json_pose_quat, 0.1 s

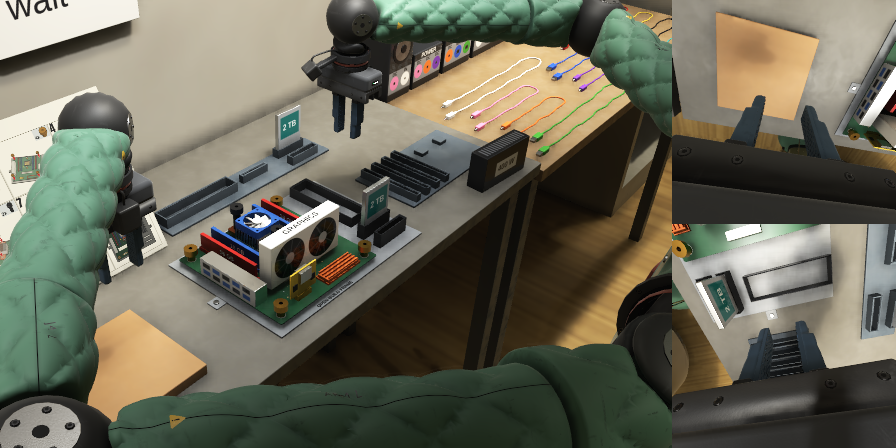R 762 -198 168, -1 1 -100, 100 -5 -1, 28. L 759 336 174, 0 0 -100, -6 -100 0, 42. Camera 50 830 823, 47 -67 -57, -80 -60 3
{"right": {"position": [0.762, -0.198, 0.168], "rotation": [0.005, -0.726, -0.688, 0.000], "gripper": 0.028}, "left": {"position": [0.759, 0.336, 0.174], "rotation": [0.002, 1.000, -0.031, -0.002], "gripper": 0.042}}

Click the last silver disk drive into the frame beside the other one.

{"right": {"position": [0.810, -0.217, 0.168], "rotation": [0.001, -0.726, -0.688, -0.002]}, "left": {"position": [0.759, 0.336, 0.175], "rotation": [0.003, 1.000, -0.031, -0.002]}}
